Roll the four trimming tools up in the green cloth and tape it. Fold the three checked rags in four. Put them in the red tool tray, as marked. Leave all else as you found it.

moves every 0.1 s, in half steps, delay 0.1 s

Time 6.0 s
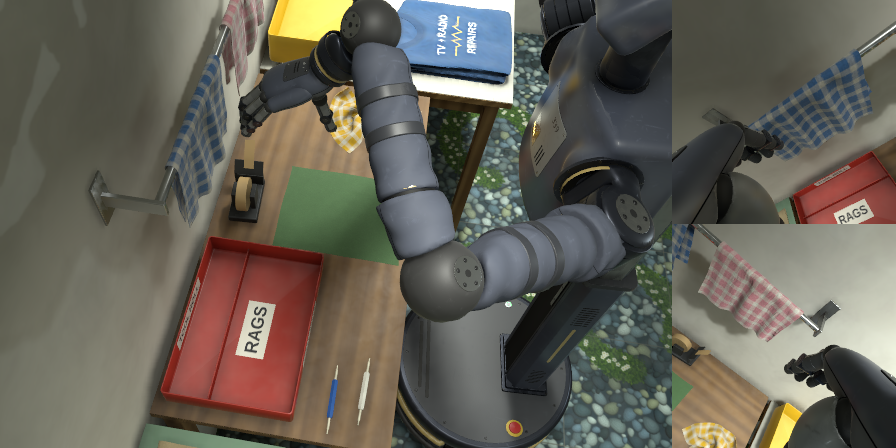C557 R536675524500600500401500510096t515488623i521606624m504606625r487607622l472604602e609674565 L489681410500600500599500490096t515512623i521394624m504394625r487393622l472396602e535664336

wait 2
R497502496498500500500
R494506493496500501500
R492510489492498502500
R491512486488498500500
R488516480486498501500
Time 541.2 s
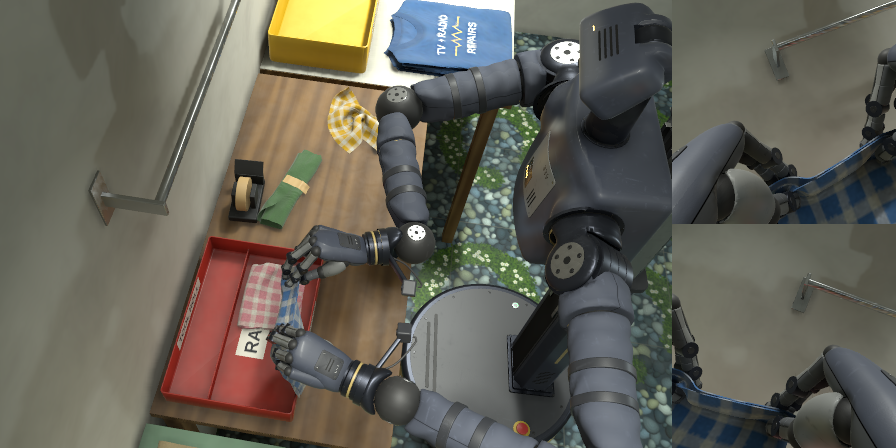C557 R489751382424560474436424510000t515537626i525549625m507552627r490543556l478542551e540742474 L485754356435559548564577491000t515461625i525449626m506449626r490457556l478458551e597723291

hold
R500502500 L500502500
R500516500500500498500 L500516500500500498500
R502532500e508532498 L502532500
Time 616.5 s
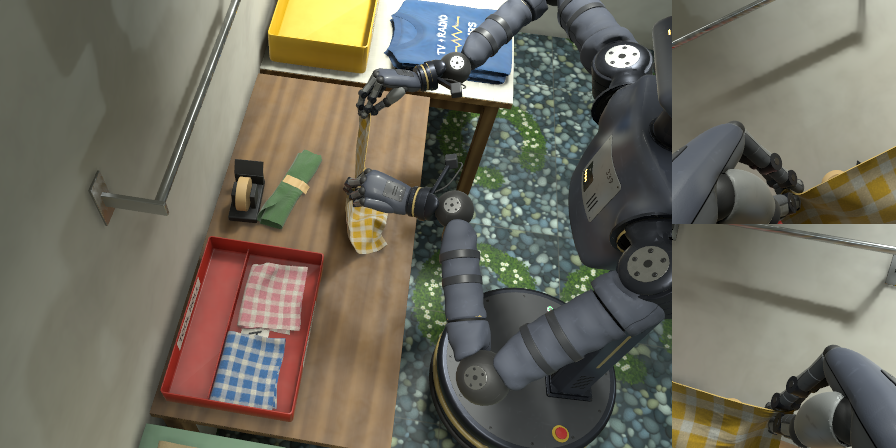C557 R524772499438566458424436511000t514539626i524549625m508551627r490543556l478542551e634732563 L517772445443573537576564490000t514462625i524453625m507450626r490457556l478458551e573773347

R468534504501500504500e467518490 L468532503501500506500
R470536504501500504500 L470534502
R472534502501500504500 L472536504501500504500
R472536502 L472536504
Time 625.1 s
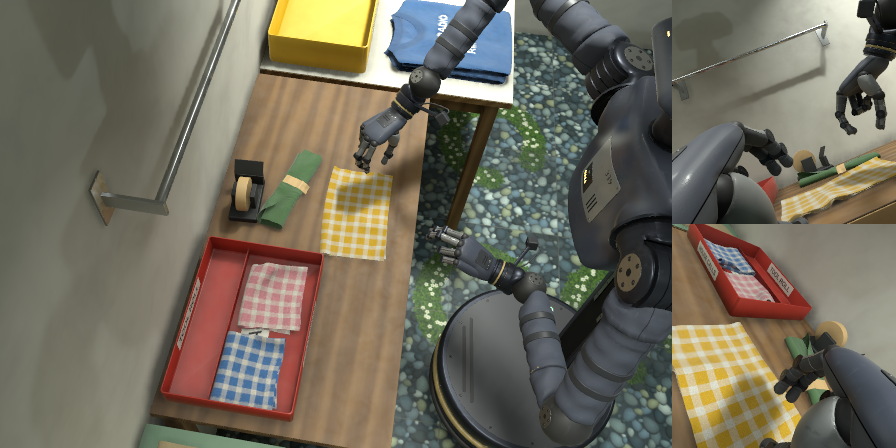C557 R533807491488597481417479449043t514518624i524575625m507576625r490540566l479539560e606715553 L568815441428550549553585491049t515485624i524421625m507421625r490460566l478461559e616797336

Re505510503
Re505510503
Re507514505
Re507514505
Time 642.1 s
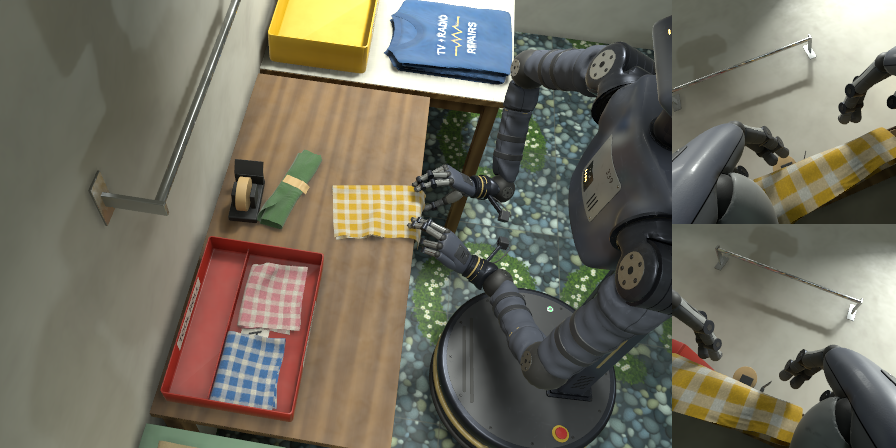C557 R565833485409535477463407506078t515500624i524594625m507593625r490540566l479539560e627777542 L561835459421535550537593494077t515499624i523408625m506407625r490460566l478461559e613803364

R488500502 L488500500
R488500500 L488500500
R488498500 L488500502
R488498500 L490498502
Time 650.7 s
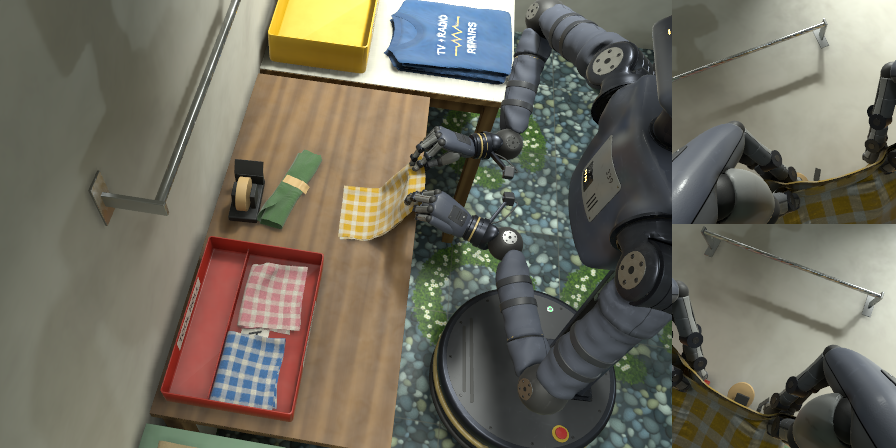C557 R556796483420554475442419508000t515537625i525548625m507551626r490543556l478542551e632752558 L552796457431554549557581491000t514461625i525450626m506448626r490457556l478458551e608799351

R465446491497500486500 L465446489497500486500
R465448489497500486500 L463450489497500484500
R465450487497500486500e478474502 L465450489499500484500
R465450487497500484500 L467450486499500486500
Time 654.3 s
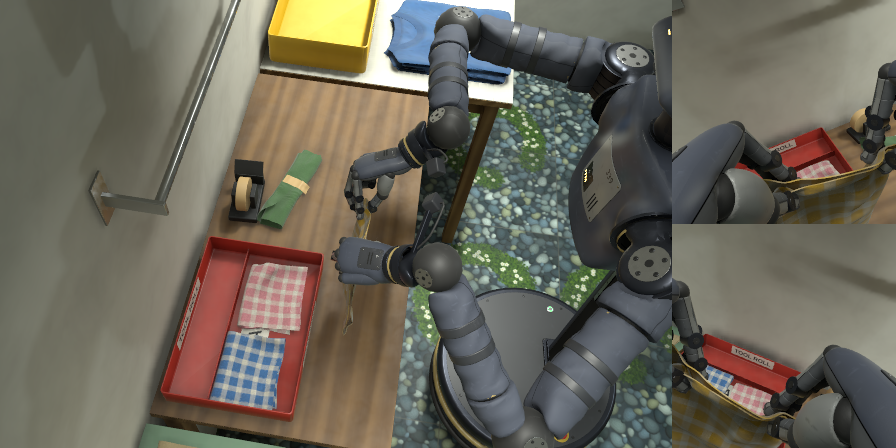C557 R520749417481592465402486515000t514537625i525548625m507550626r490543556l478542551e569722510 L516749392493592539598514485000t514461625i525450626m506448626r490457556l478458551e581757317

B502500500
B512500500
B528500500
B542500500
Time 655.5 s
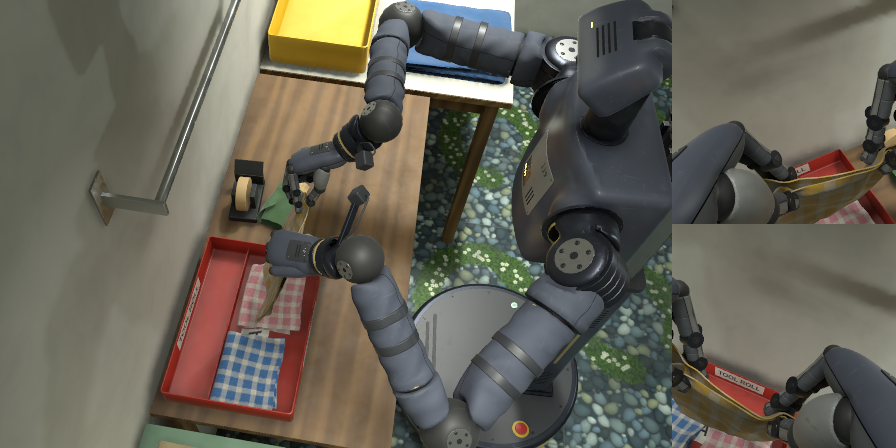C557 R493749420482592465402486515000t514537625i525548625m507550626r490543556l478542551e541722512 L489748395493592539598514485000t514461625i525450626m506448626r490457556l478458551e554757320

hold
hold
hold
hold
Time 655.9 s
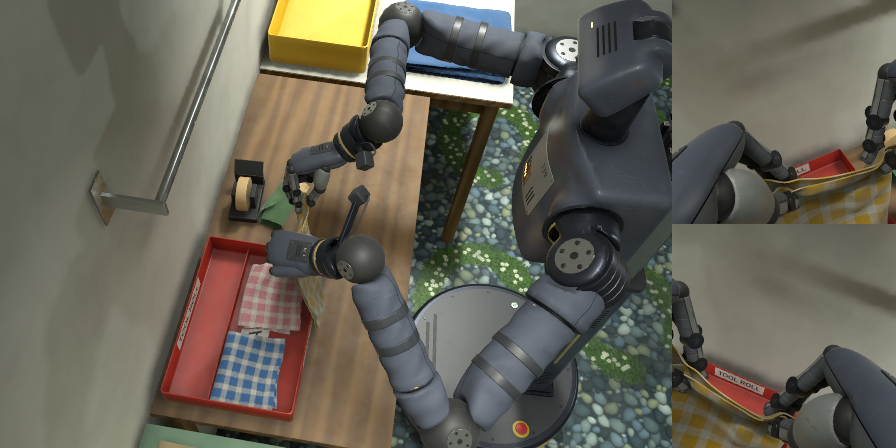C557 R492750420482592465402487515000t514537625i525548625m507550626r490543556l478542551e541722512 L488749395493592539598514485000t514461625i525450626m506448626r490457556l478458551e554757320

hold
hold
hold
hold
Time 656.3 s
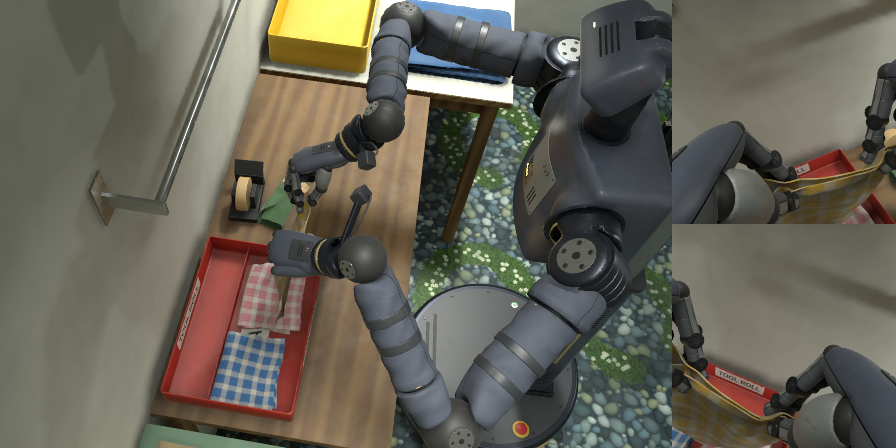C557 R492749420482592465402486515000t514537625i525548625m507550626r490543556l478542551e541722512 L488749395493592539598514485000t514461625i525450626m506448626r490457556l478458551e554757320

hold
hold
hold
hold
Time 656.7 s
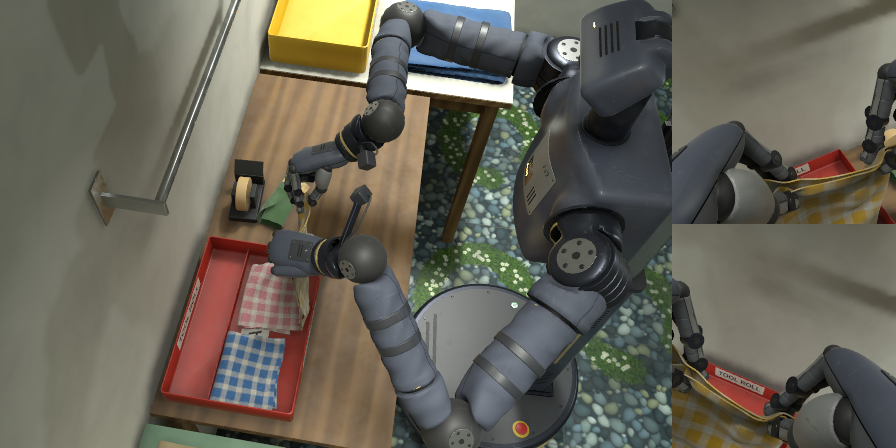C557 R492749420482592465402486515000t514537625i525548625m507550626r490543556l478542551e541722512 L488749395493592539598514485000t514461625i525450626m506448626r490457556l478458551e554757320

hold
hold
hold
hold
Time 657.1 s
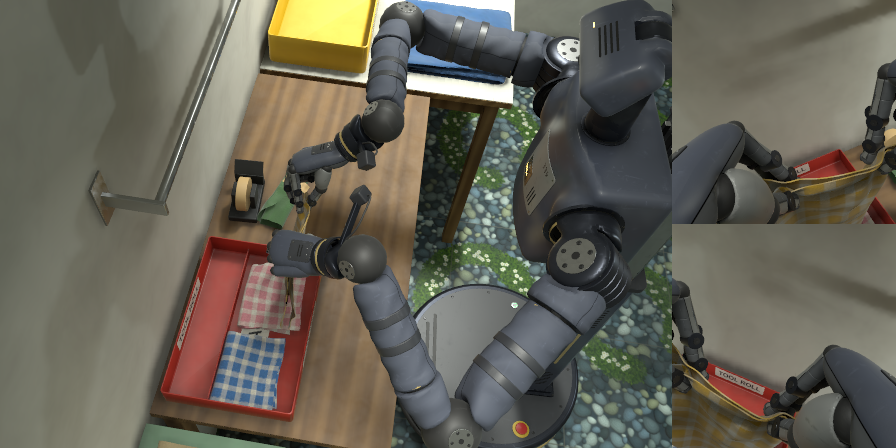C557 R492749420482592465402486515000t514537625i525548625m507550626r490543556l478542551e541722512 L488749395493592539598514485000t514461625i525450626m506448626r490457556l478458551e554757320

hold
hold
hold
hold
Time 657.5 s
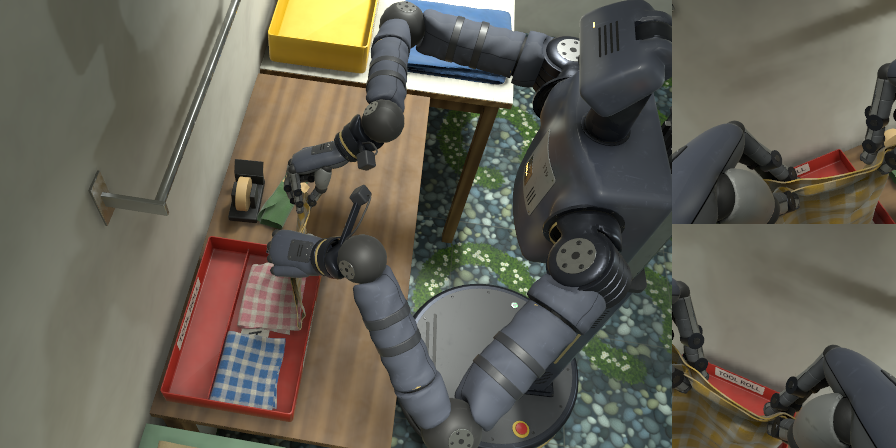C557 R492749420482592465402486515000t514537625i525548625m507550626r490543556l478542551e541722512 L488749395493592539598514485000t514461625i525450626m506448626r490457556l478458551e554757320

hold
hold
hold
hold
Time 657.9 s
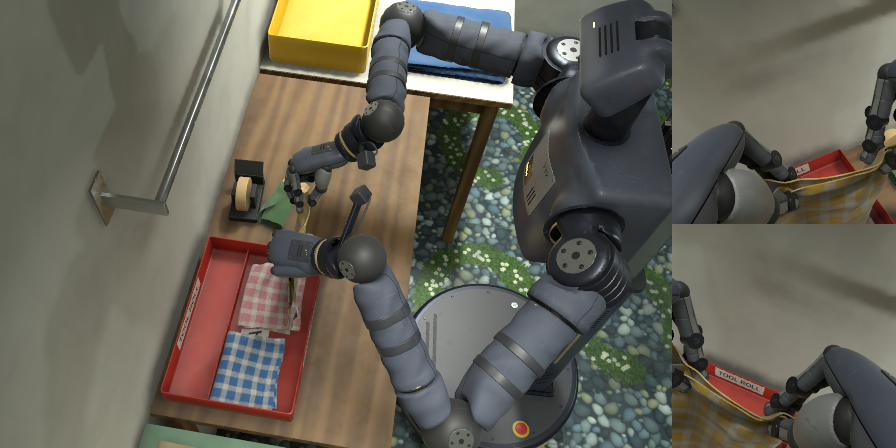C557 R492749420482592465402486515000t514537625i525548625m507550626r490543556l478542551e541722512 L488749395493592539598514485000t514461625i525450626m506448626r490457556l478458551e554757320

hold
hold
hold
hold
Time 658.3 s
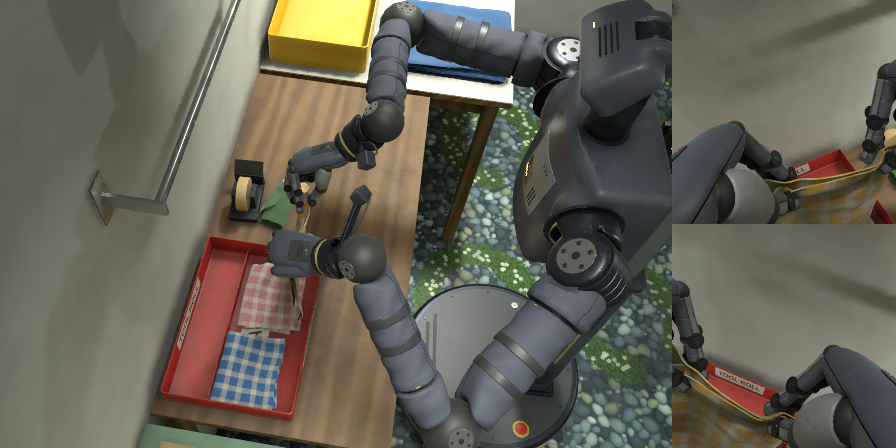C557 R492749420482592465402486515000t514537625i525548625m507550626r490543556l478542551e541722512 L488749395493592539598514485000t514461625i525450626m506448626r490457556l478458551e554757320

hold
hold
hold
hold
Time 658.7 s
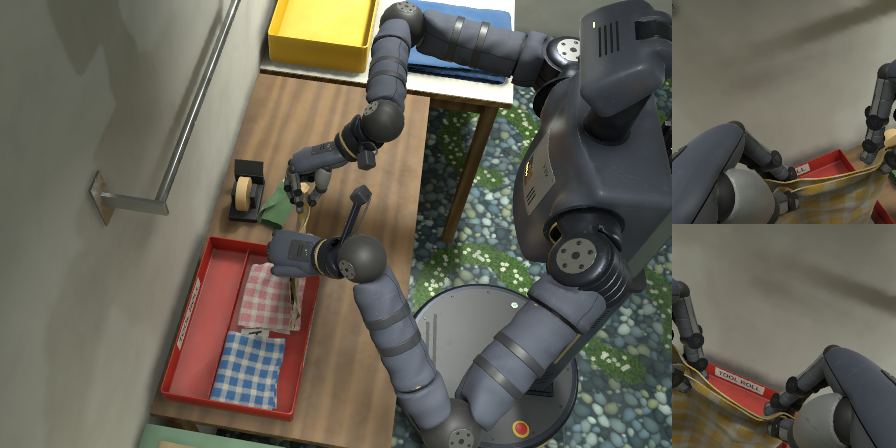C557 R492749420482592465402486515000t514537625i525548625m507550626r490543556l478542551e541722512 L488749395493592539598514485000t514461625i525450626m506448626r490457556l478458551e554757320

hold
hold
hold
hold
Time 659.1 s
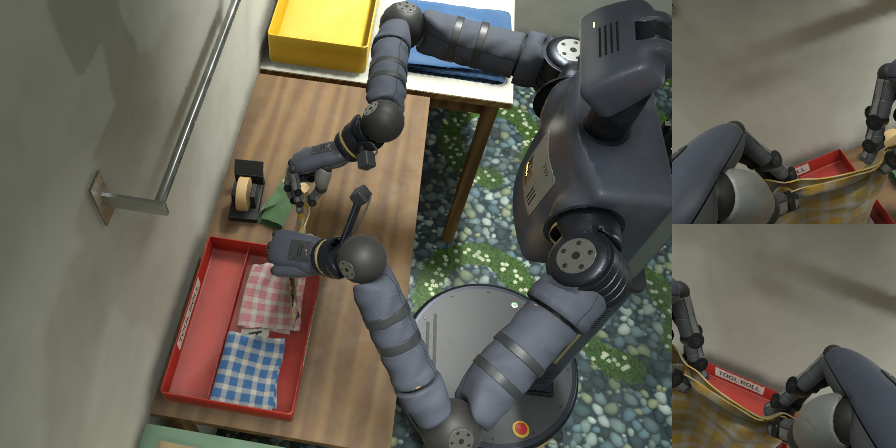C557 R492749420482592465402486515000t514537625i525548625m507550626r490543556l478542551e541722512 L488749395493592539598514485000t514461625i525450626m506448626r490457556l478458551e554757320

hold
hold
hold
hold
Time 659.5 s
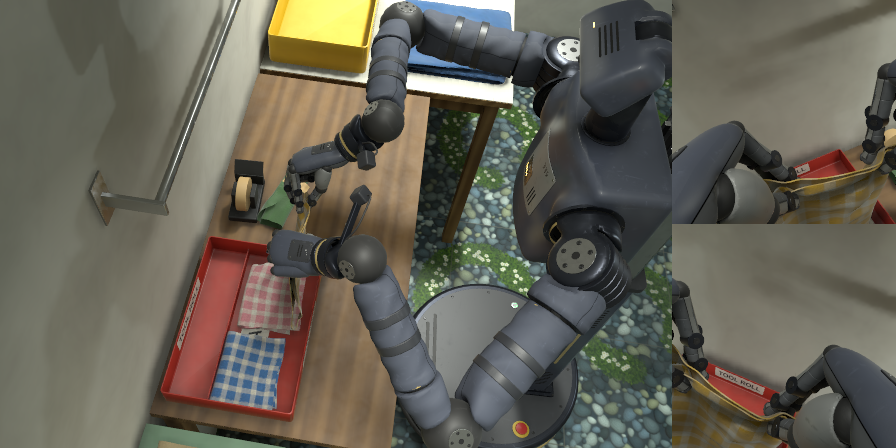C557 R492749420482592465402486515000t514537625i525548625m507550626r490543556l478542551e541722512 L488749395493592539598514485000t514461625i525450626m506448626r490457556l478458551e554757320

hold
hold
hold
hold
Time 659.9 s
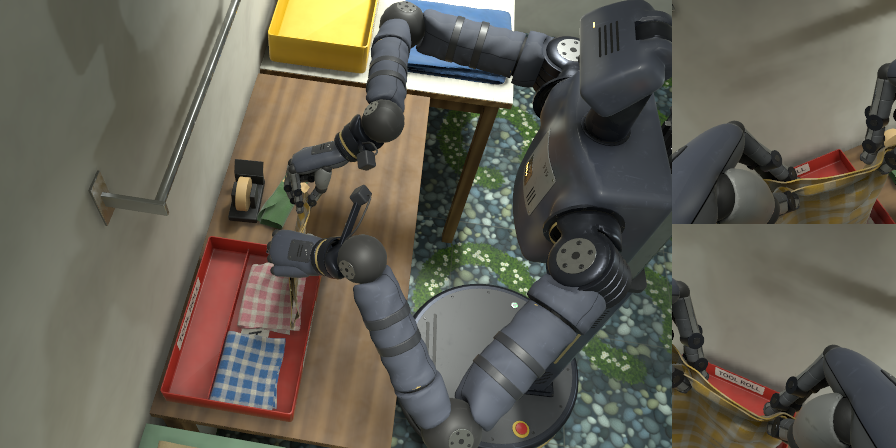C557 R492749420482592465402486515000t514537625i525548625m507550626r490543556l478542551e541722512 L488749395493592539598514485000t514461625i525450626m506448626r490457556l478458551e554757320

hold
hold
hold
hold
hold
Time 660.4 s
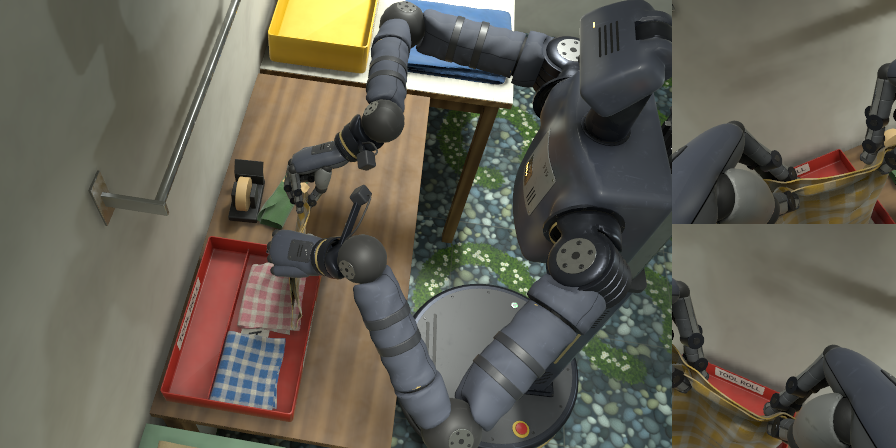C557 R492749420482592465402486515000t514537625i525548625m507550626r490543556l478542551e541722512 L488749395493592539598514485000t514461625i525450626m506448626r490457556l478458551e554757320

R502502502 L502504500
R502506502 L502508502500500498500
R505512503500500498500 L504516501
R507518503499500496500 L505522503499500496500
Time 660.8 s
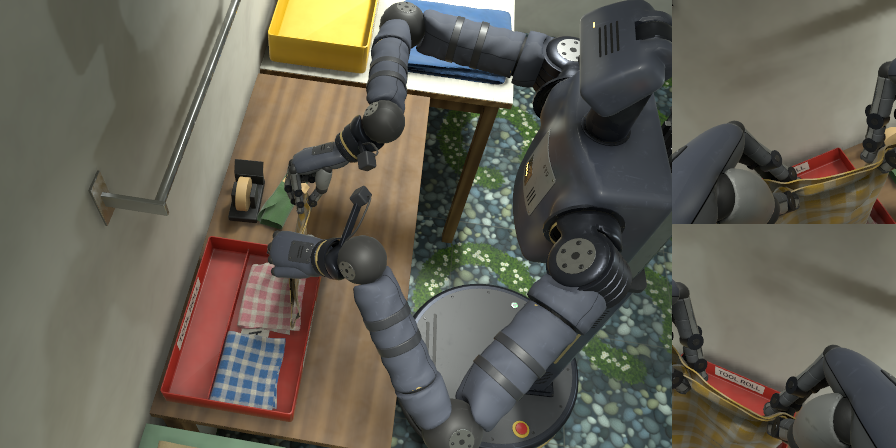C557 R493750420482592465402486515000t514537625i525548625m507550626r490543556l478542551e541722513 L489750395494592539598513485000t514461625i525450626m506448626r490457556l478458551e554757320

R507522503499500494500 L507530503499500496500
R505524503499500494500 L505532503499500496500
R503526505499500496500 L505532503499500494500
R503526504499500496500 L503532504499500494500
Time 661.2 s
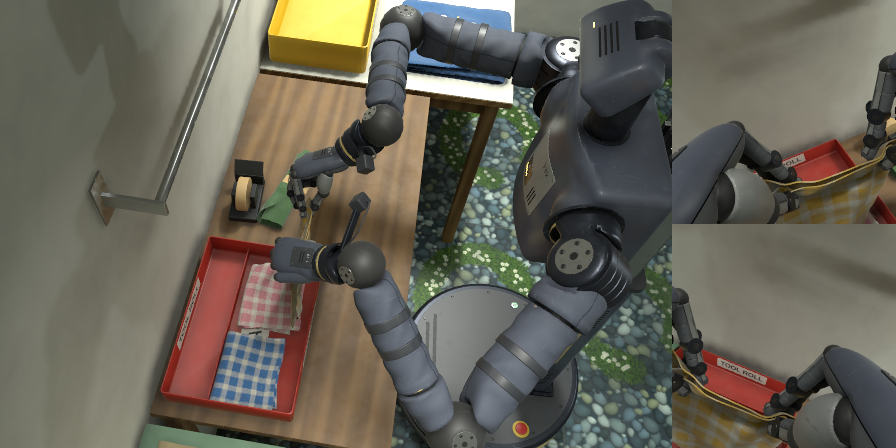C557 R494756421485592464402490515000t514537625i525548625m507550626r490543556l478542551e542726514 L490757396497592539598510485000t514461625i525450626m506448626r490457556l478458551e556760319

R502526502499500494500 L501532504499500494500
R500526502 L500530502499500496500
R498526502499500496500 L500528500499500496500
R496524501499500496500 L496528499499500496500
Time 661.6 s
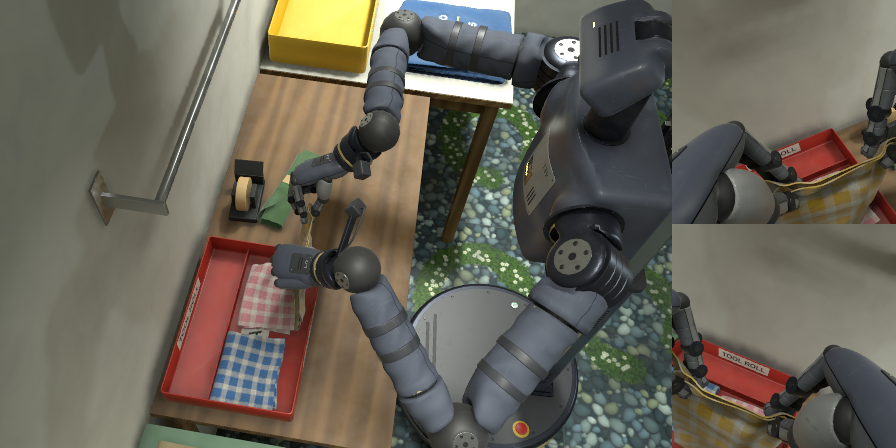C557 R494761422488592464401493515000t514537625i525548625m507550626r490543556l478542551e542728514 L490763396500592538599506485000t514461625i525450626m506448626r490457556l478458551e557762320

R488524502499500496500 L488526502499500496500
R480524502499500496500e500504498 L480524502499500496500
R474518503 L472518504
R470512504 L470512502
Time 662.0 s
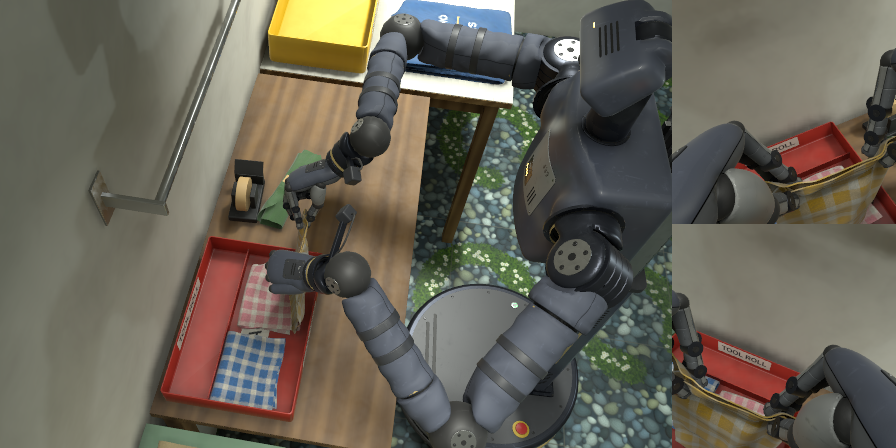C557 R491766422491593463401496515000t514537625i525548625m507550626r490543556l478542551e542731514 L487768396503593538599503484000t514461625i525450626m506448626r490457556l478458551e557764321

R470512504 L470510504
R470512504500500502500 L472512504
R472512504 L472514504501500504500
R472514502501500504500 L472514502
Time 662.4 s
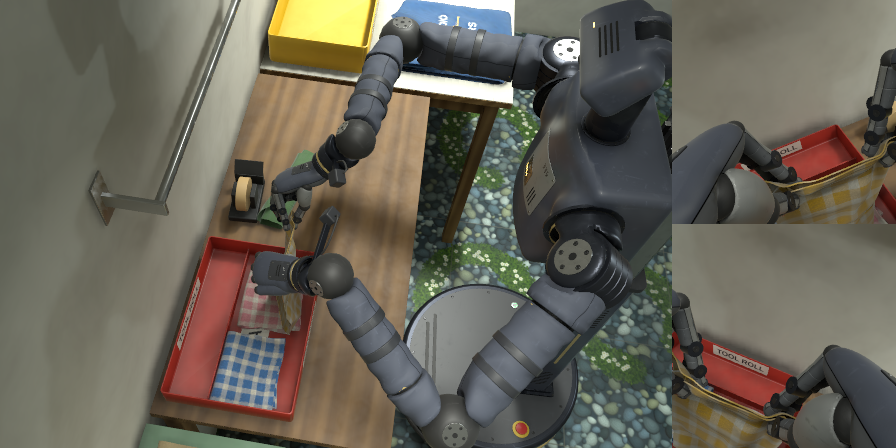C557 R484769423491593464401496515000t514537625i525548625m507550626r490543556l478542551e542732513 L480771397502593538599504484000t514461625i525450626m506448626r490457556l478458551e555765325

R474516503501500504500 L472516502501500504500
R474518503501500504500 L474516503499500506500
R476520503501502506500 L476520503499500506500
R478520502 L478520502501498504500
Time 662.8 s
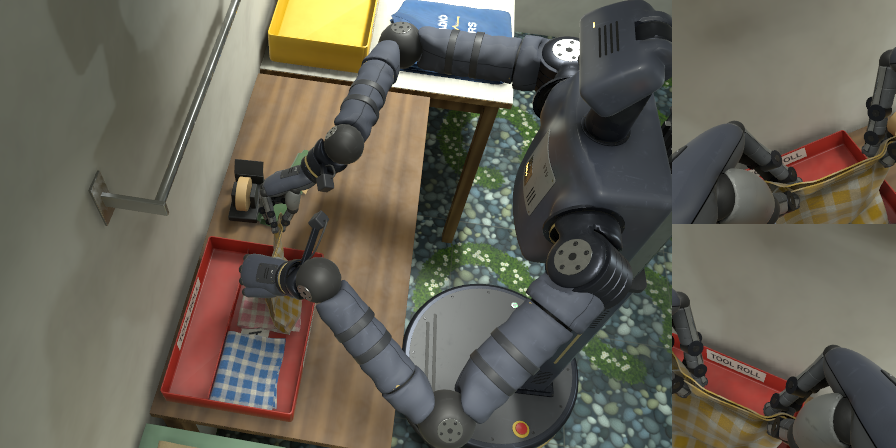C557 R479772423488593464401493515000t514537625i525548625m507550626r490543556l478542551e542734512 L475775398499593538598507484000t514461625i525450626m506448626r490457556l478458551e554766326

R480520502499500504500 L480520502501498504500
R484518501499500504500 L484518501501500504500
R490512502501500504500 L490512502501500504500
R494506501 L494508501
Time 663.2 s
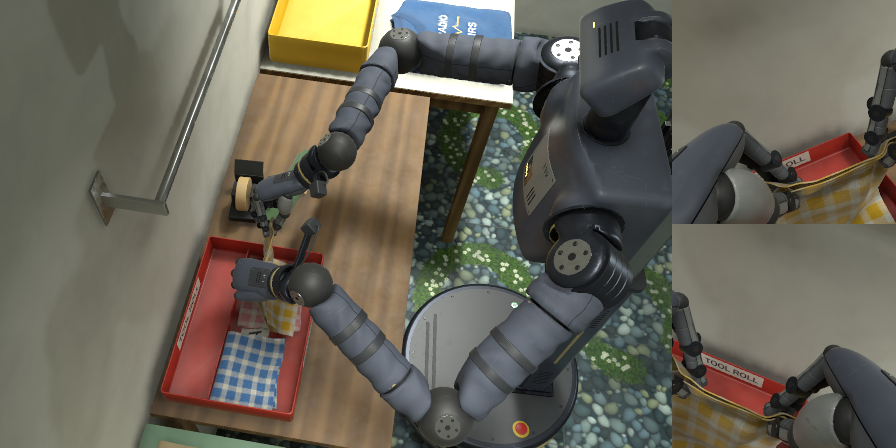C557 R475776424485592464402490516000t514537625i525548625m507550626r490543556l478542551e542737511 L471779398497592538598510485000t514461625i525450626m506448626r490457556l478458551e554768328

hold
hold
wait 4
R498502500 L498502500
R494506501500500502500 L494506501500500502500
